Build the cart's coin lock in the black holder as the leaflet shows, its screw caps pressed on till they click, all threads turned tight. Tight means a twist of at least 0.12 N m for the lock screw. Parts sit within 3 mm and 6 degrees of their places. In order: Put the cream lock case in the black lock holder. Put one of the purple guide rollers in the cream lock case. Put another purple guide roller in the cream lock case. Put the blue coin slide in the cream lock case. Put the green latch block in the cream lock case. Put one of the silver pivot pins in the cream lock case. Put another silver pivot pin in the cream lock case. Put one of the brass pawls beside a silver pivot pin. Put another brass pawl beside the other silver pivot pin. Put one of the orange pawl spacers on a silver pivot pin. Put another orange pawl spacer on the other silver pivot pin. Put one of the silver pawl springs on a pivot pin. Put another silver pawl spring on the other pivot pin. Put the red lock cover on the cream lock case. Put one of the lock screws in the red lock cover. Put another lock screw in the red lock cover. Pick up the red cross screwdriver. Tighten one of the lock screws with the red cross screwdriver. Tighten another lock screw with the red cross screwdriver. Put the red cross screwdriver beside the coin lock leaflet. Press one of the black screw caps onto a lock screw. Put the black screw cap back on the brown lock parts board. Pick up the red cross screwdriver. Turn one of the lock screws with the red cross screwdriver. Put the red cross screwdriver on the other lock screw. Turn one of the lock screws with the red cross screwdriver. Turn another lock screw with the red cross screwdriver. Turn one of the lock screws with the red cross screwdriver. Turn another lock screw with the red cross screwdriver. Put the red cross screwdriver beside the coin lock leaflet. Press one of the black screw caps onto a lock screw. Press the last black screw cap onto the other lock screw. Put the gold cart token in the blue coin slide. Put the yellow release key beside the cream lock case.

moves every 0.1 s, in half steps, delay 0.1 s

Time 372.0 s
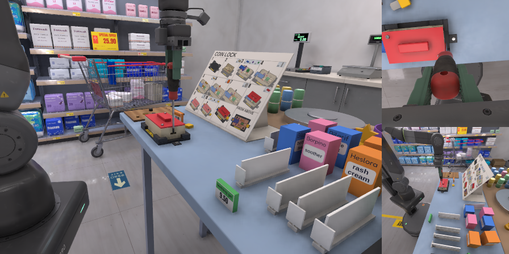C519 R486521403500600500549500413031e413436353

R498498501502498501500
hold
hold
R502490494
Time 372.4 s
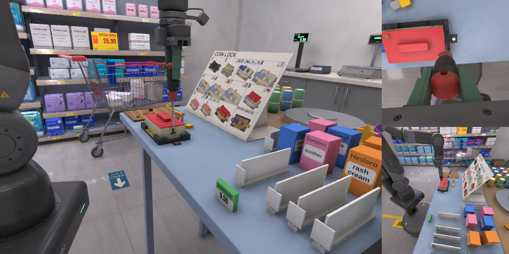C519 R486521403500600500550500413031e413436353

R505480491
R505460489502498501500
R502448494500494500500
R495450497500494500500
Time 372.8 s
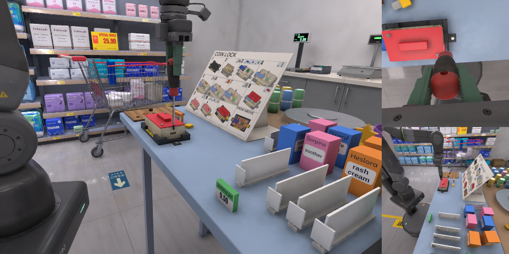C519 R487515402500600501550501414031e411436352

R485462500500494500500
R474480503
R468498504500496500500
R475514501500496500500
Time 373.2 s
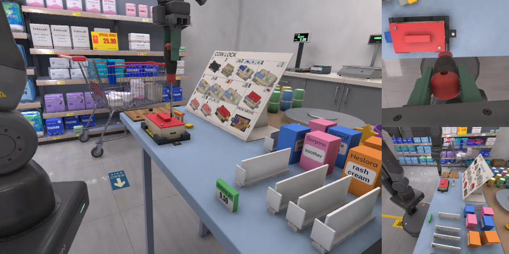C519 R483509402500600501554501416031e408436349

R487522501500496500500
R496516499
R500506500
hold
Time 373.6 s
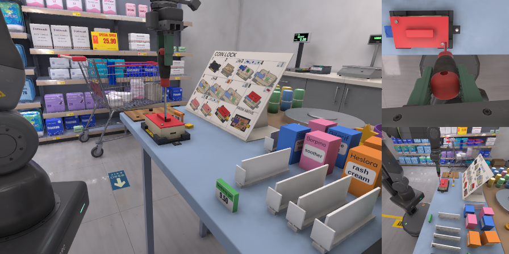C519 R481512403500600501556501417031e408436348

hold
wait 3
R487504503
R478510506
R482512505
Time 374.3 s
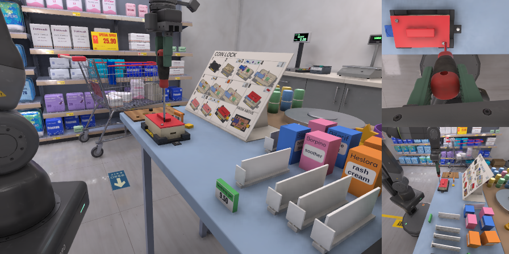C519 R478514403500600501555501417031e407436348

R494512500500508500500
R499508498500546500500
R498504499500588500500
R500504500500608500500
